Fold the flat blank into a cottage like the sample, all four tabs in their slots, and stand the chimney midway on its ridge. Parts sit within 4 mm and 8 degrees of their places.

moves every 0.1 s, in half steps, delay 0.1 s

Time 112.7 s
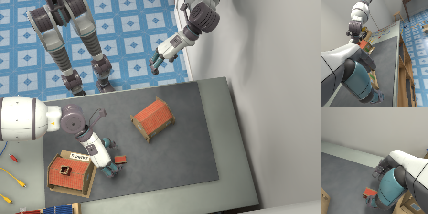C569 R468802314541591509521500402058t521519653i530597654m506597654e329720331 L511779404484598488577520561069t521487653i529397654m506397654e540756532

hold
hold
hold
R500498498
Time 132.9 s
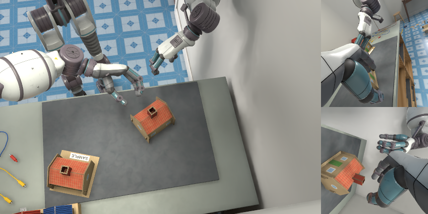C569 R481769364556541428577507564042t522527653i530589655m505589655e352686326 L511779404484598488577520561069t521487653i529397654m506397654e540756532

R500502500
hold
hold
hold
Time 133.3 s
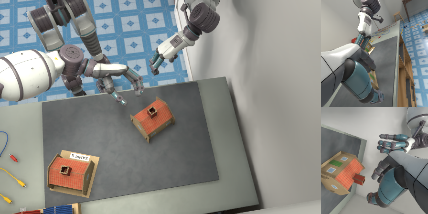C569 R481769364556541428577507564042t522527653i530589655m505589655e352686326 L511779404484598488577520561069t521487653i529397654m506397654e540756532

hold
hold
hold
hold
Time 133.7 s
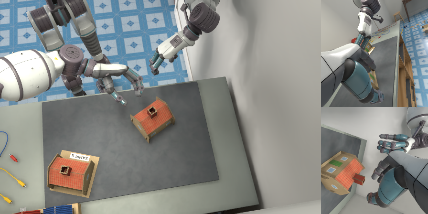C569 R481769364556541428577507564042t522527653i530589655m505589655e352686326 L511779404484598488577520561069t521487653i529397654m506397654e540756532

hold
hold
hold
hold
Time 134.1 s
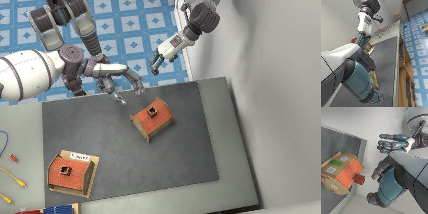C569 R481769364556541428577507564042t522527653i530589655m505589655e352686326 L511779404484598488577520561069t521487653i529397654m506397654e540756532

done
